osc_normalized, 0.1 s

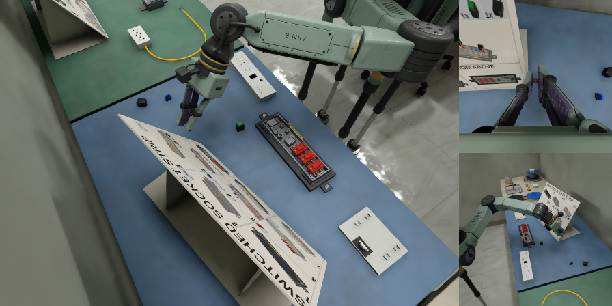R 810 76 98, 57 7 -82, 13 -99 0, 8. Base. Camera 936 479 632, -26 -44 -86, -84 54 -2

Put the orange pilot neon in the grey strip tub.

[-0.135, 0.083, -0.007, -0.004, 0.002, 0.074, 1.00, 0.000, 0.000, 0.000]
